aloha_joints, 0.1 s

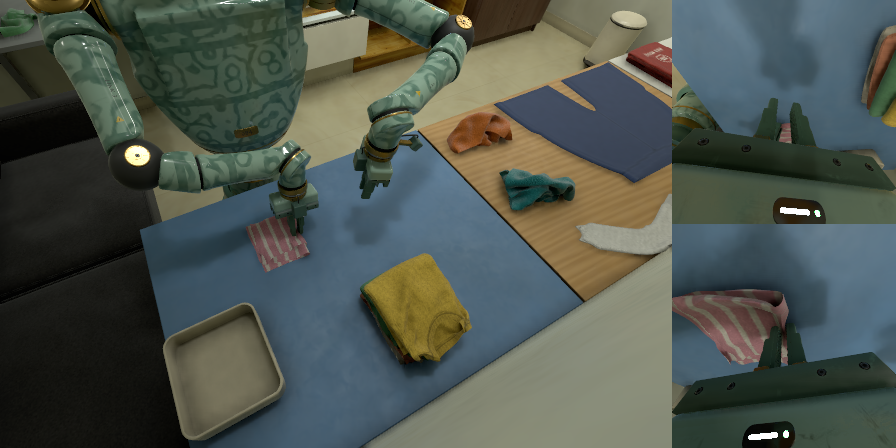R joints 67 -1 -106 87 79 -98 124, 363 52 15, 22 -8 -97, -6 99 -10, 9. L joints 67 56 -77 116 107 -98 -17, 393 224 143, -4 -13 -99, 96 -27 0, 19. Torso joints 382. Base. Camera 837 -35 746, -52 22 -83, 36 93 2
[1.162, 0.971, -1.346, 2.029, 1.864, -1.717, -0.291, 0.17, 1.162, -0.022, -1.856, 1.521, 1.371, -1.705, 2.172, 0.09, 0.382, 0.000, 0.000, 0.000]

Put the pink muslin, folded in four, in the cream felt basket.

[1.163, 0.970, -1.346, 2.028, 1.865, -1.718, -0.291, 0.17, 1.159, -0.021, -1.859, 1.516, 1.367, -1.701, 2.168, 0.08, 0.382, 0.000, 0.000, 0.000]
